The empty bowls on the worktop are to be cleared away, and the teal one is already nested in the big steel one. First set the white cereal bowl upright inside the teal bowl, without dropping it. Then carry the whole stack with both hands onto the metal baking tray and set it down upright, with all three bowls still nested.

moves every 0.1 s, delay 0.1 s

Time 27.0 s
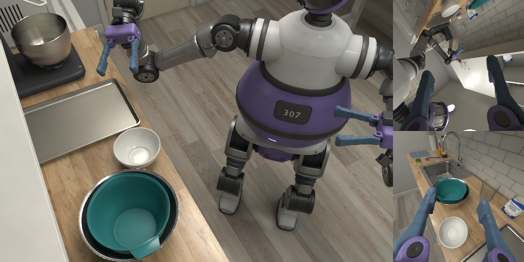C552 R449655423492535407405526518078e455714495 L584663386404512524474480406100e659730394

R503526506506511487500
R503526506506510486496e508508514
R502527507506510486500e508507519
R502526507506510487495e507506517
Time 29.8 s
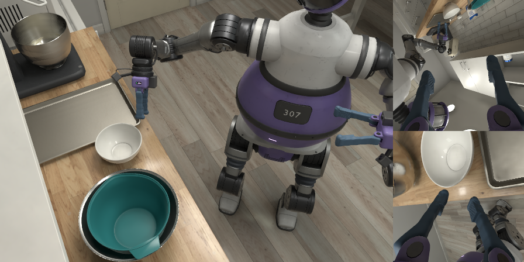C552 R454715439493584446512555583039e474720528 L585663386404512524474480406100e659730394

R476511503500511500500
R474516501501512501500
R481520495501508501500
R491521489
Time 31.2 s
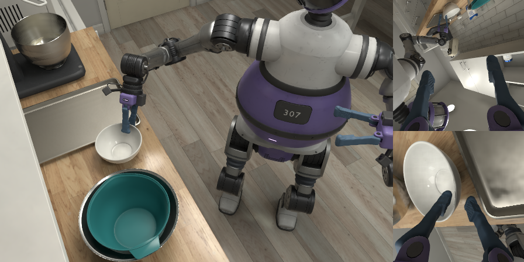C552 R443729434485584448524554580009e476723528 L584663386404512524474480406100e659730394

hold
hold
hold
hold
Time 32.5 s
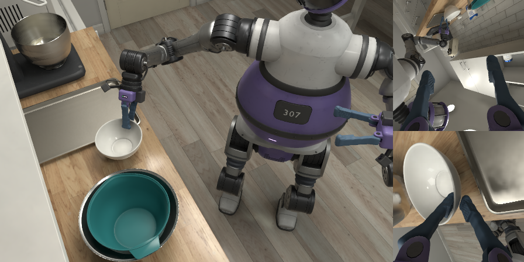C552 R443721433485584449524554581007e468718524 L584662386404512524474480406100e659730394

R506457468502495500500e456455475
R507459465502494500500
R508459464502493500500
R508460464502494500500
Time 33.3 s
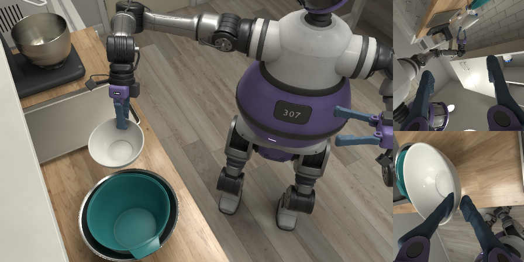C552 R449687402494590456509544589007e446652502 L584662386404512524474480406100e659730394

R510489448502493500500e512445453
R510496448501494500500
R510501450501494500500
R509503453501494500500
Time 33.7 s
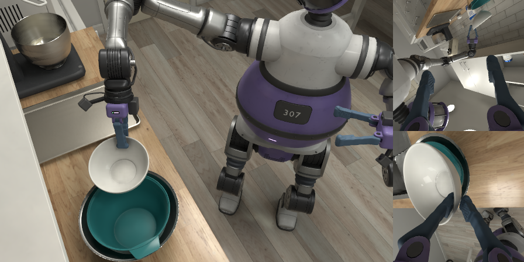C552 R454683380499592461501539592007e452632479 L584663386404512524474480406100e659730394

R507503462501495500500
R505502474500497499500
R502500488
R499499497
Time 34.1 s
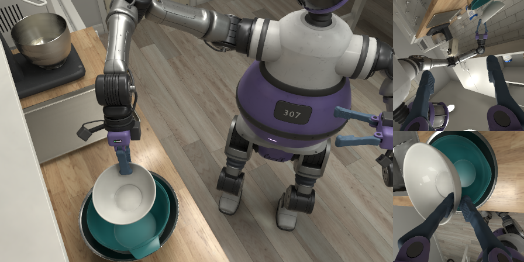C552 R457684365502593464495536593007e456630466 L584663386404512524474480406100e659730394

hold
R499499500
hold
hold
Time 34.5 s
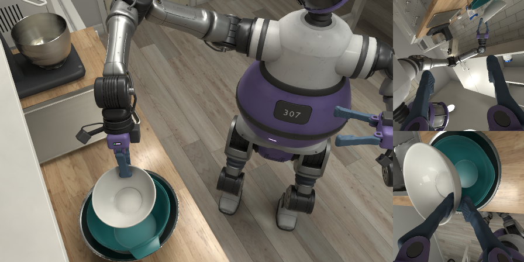C552 R457684365502593463495537593007e456630466 L584663386404512524474480406100e659730394

hold
R499500501
hold
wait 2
R500509501502500501500
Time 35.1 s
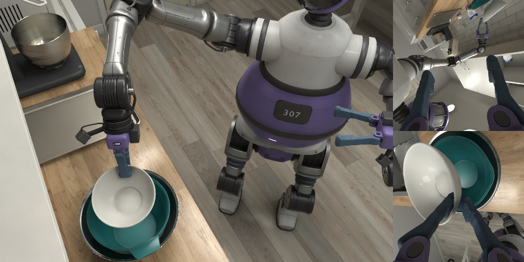C552 R456685365502593463495537593007e456630466 L584663386404512524474480406100e659730394

R499520501506500501500
R499529501510500500500e503508481
R499534502512500500500e504510477
R498536502512500501500e505510475
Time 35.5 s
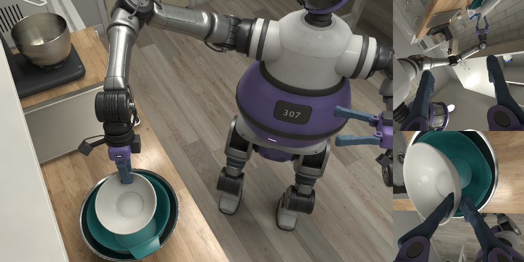C552 R456697366502597478495522597007e458633458 L584663386404512524474480406100e659730394

R498535502511500501500
R499534502511500501500
R499532502510500501500
R499527501508500501500
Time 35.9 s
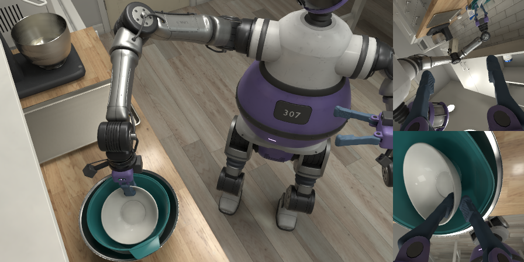C552 R455713367500600496495504600007e461638447 L584663386404512524474480406100e659730394

R500521501505500500500
R500517501503500500500
R500520501504500500500
R499520500504500500500
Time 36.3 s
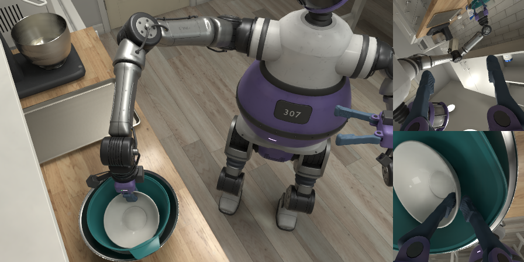C552 R455720367500600501495499600007e462641442 L585662387404512524474480406100e659730394

R500518500504500501500
R500512501
R500508501504500500511
hold
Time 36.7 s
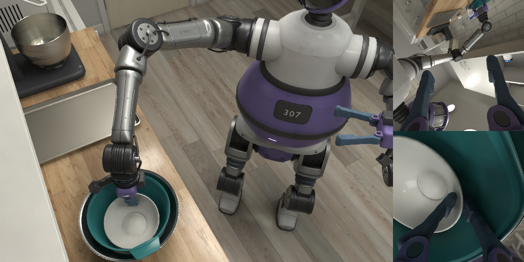C552 R455724367500600503495497600009e463643440 L585662387404512524474480406100e659730394

hold
hold
hold
hold
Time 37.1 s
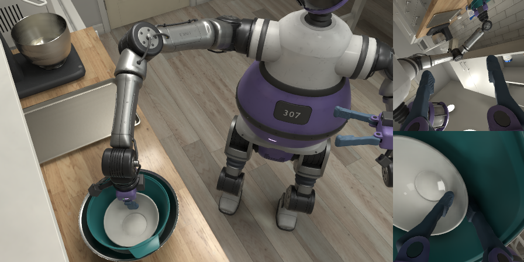C552 R455725367500600505495495600019e464644439 L584663386404512524474480406100e659730394

R500500501
hold
hold
R500487501499500500500 L494503498497500499497
R500472502497500500500e495489513 L487506495494501499491
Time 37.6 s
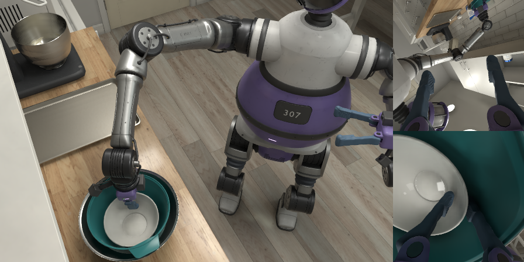C552 R455723367500600505495495600019e464643440 L583663386404513524473479406100e659730393

R499458502495500500500 L480509492491502499500
R498452503495500500500 L474512490488502498494
R494454511496498501500 L471514489487501497500
R487463522497497501500 L470515488486501497493
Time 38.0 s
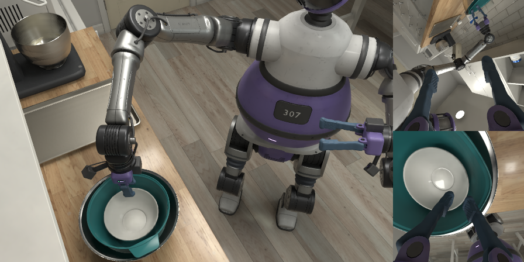C552 R454704370499600498493502600020e461634449 L573668382405520524470464412085e654728391

R479478534498497502500 L470514488486502497500
R473491542499496503503e481500544 L470514488487502497494
R472501544500495503503e481507545 L470514488487501497500
R472508545500495503500e483511544 L470514488486501498494
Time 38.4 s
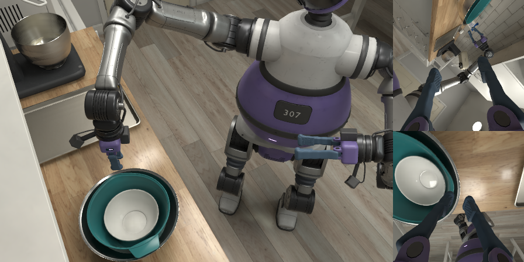C552 R443698387495600495487505599020e454633469 L559675376407529522465448422072e648725388

R472512544500495504500e484517544 L471514488486502498500
R472513544500496504500 L471514488486502497493
R472513544501496503500 L470514488487501497500
R472513544501495503500 L471513488487501498494e483493497
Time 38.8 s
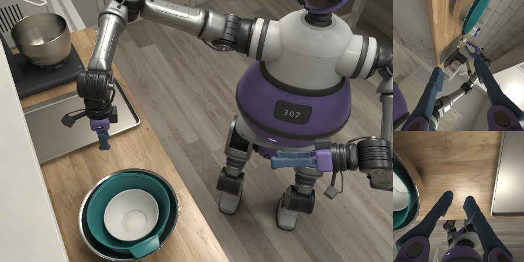C552 R430704406491599494480504598023e447642489 L546681371409537518461435435059e642721386

R472513544500495504500 L471514488486502498500
R472513544500496504500 L470514488486501497494
R473513543500495503500 L470514487486501497500
R473513542500495503503e505585521 L471513487486502498493
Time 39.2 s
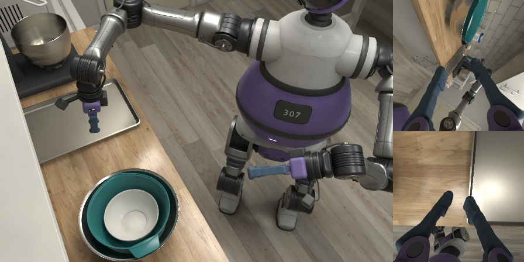C552 R418709426486599491472505596023e445671507 L532687365411544512456424452047e634717384

R472514543501496504503 L471513487487502498500
R471513547502497505500 L471514488487501497494
R472512546501496504500e516532521 L471513488486501497500
R472513547501496504500e515521522 L470513488486501498494
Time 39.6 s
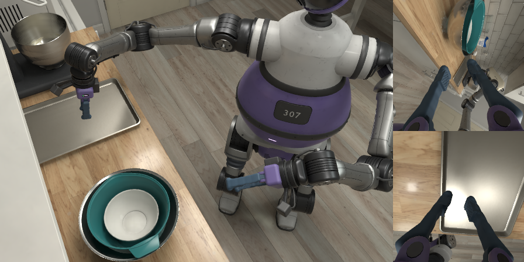C552 R406715445482598489465504594026e451695514 L519693360413550505451418470034e627712383

R471513547501496504500e515519519 L470514487487501498500
R471513545501496504500 L471513487487502498493
R471512545500496504500 L471513488486502497500
R471512545500496504500 L471513488486501497495
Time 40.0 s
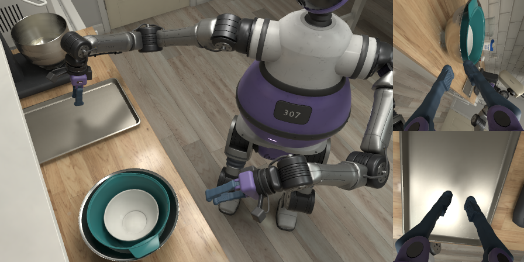C552 R394721465477597487459502591026e458703522 L506700354415553497447416490021e618707383

R473512543500496504500 L473512489488501498500
R475510539500496503500 L477510490490501499500
R480508531501497503500 L483507492492501499500
R486505522501498502500 L488505495494501499500
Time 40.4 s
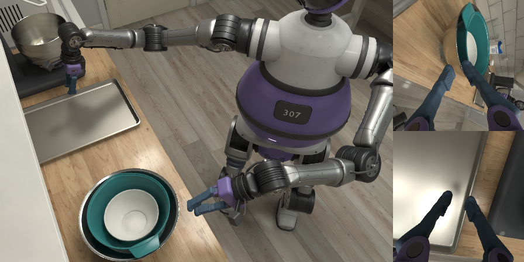C552 R383726481474595485453501588026e461706526 L495704350417555490445417504016e611702384

R493502512 L494503497
R497500504500500501500 L498501499499499500497
R499500500 L500500500500499500500e498502502
Le499503502
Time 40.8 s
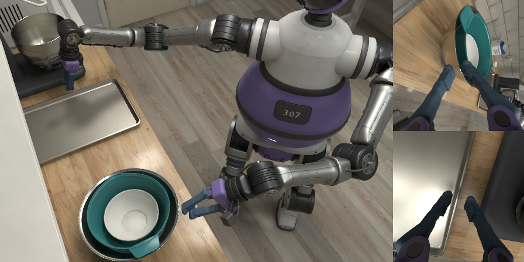C552 R381726484473595485453500588026e462706526 L494705349417555489444417507013e609701385

hold
hold
hold
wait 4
R497507499
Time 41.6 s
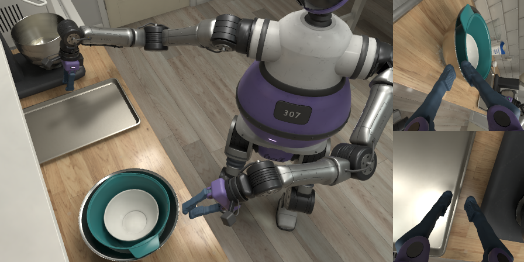C552 R381726484473595485453500588026e462706526 L494705349417555489444417507013e609701385

R494514499
R493518498
R493518498
R495516498
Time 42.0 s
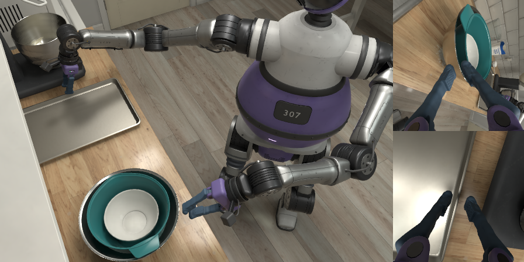C552 R379733483473595485453500588026e461706526 L494705349417555489444417507013e609701385

R496513498
R498507498
R499502499
hold
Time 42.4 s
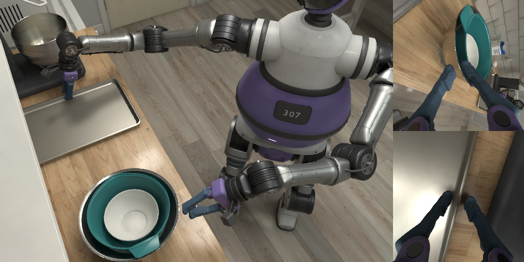C552 R377737483473595485453500588026e461707525 L494705349417555489444417507013e609701385

R500500500500500500474
hold
hold
hold
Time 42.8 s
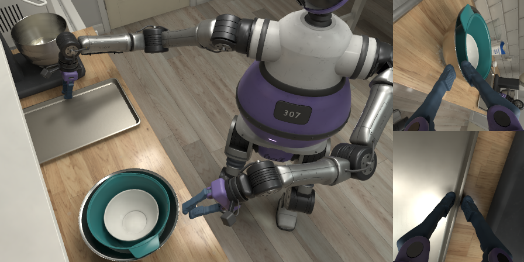C552 R377737483473595485453500588009e461707525 L494705349417555489444417507013e609701385

hold
hold
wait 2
R506500492
R512500481
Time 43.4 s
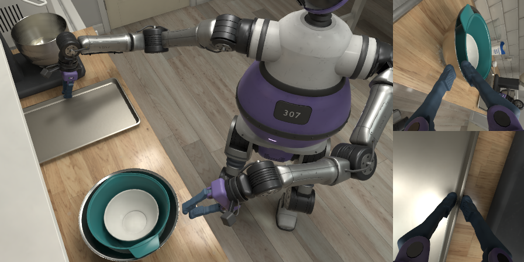C552 R378737482473595485453501588009e462707525 L494705349417555489444417507013e609701385

R519500470
R523500463
R525500459
R526501459
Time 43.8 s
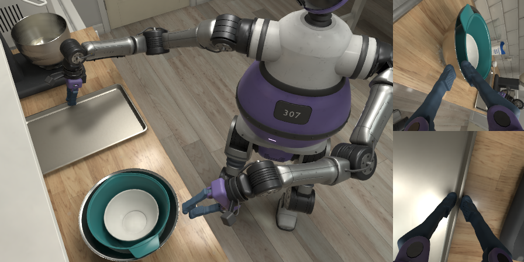C552 R386737469472595486453500588009e461709523 L494705349417555489444417507013e609701385

R525501459
R525500460
R523500462
R521501466
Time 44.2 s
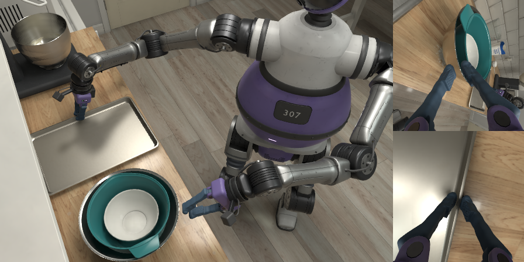C552 R397737451473595486453500588009e459708519 L494705349417555489444417507013e609701385

R517501474e495499489
R512501481500500500517
R506501489500500500500
hold
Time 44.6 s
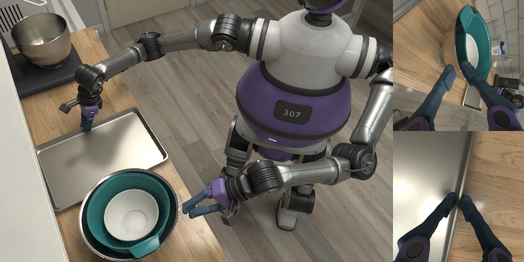C552 R404737441473595486453500588012e457707516 L494705349417555489444417507013e609701385

hold
hold
hold
hold
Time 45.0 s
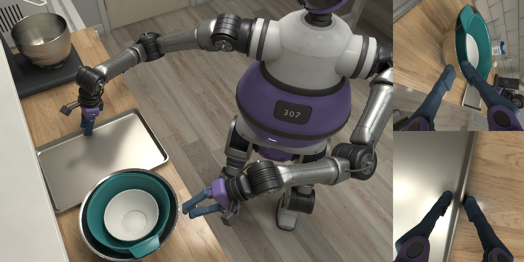C552 R404737441473595486453500588026e457707516 L494705349417555489444417507013e609701385

R503489502
R507477501499499499500
R510470489497496498500
R512469475496493496497
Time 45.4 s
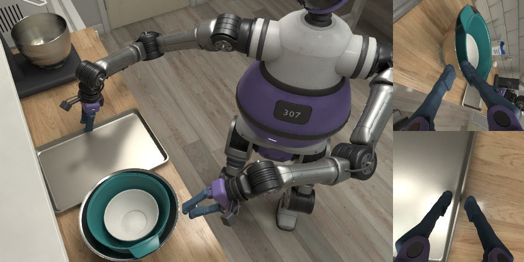C552 R406729439474595483451502587026e456705515 L494705349417555489444417507013e609701385

R512475463494490494500
R511482455492488493496
R511485451491488493500 L500500500
R510485451491488493500e486473477
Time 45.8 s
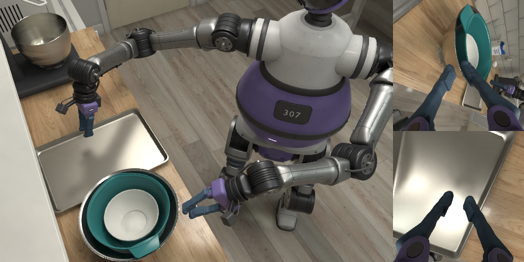C552 R412720421488595470438516577022e449694507 L494705349417555489444417507013e609701385

R509486456492489493500e490484474
R508487461492490494500e495500470
R508488460492490494496e499512463
R510486455492489493500e501514453
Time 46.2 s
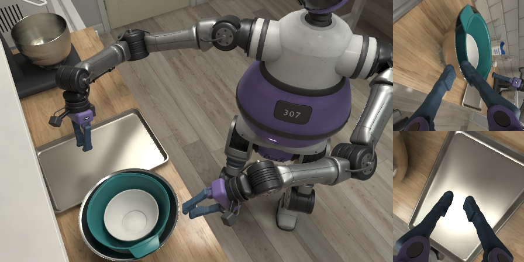C552 R415714403503591459429531564018e446692493 L494705349417555488444417507013e609701385

R511485451491488493500e503511447
R511484451491488493500
R511484453491488493497
R511485456492489494500
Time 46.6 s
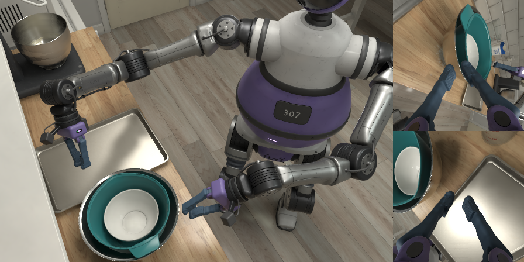C552 R420707381522584450423546545015e448694470 L494705349417555489444417507013e609701385

R509487462493491495500
R506490471494493496500
R504494482496495498500
R502497493
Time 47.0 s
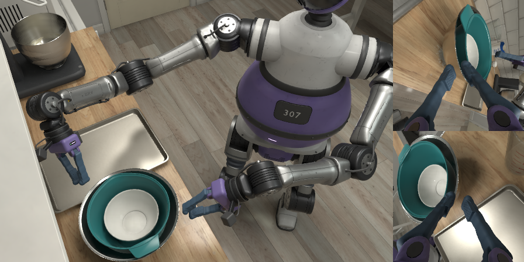C552 R424703368533578447422554531015e452690456 L494705349417555489444417507013e609701385

R500499499
hold
hold
hold
R503506496 L493504498
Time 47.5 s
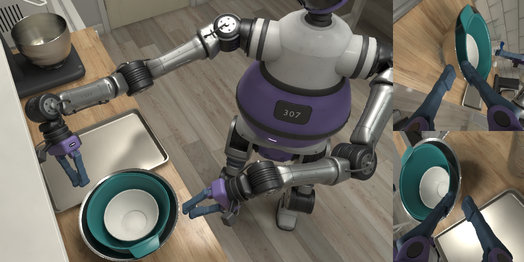C552 R424702368533578447422554531015e452690455 L494705349417555489444417507013e609701385

R506513492 L487507497
R506515490 L485509498
R506513491 L486509498
R505511492 L488507499
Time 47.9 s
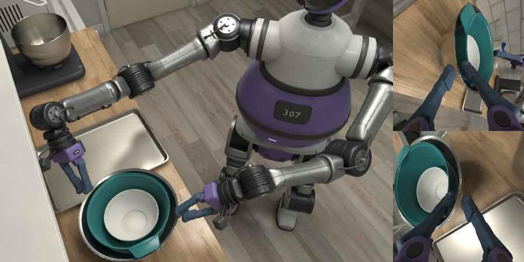C552 R427709363533578447422554531015e453692454 L487709348417555489444417507013e604698387

R504510494 L490506499
R502506496 L494504499
hold
R501500499
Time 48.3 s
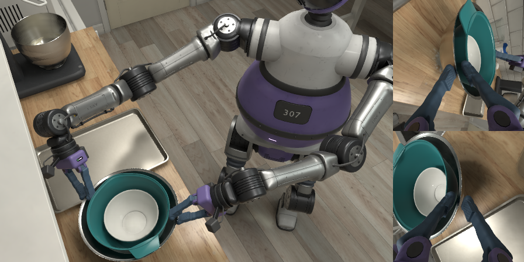C552 R427711362533578447422554531014e454693453 L485710348417555489444417507013e601697389

R501500500500500500485 L499500500500500500487
hold
hold
hold
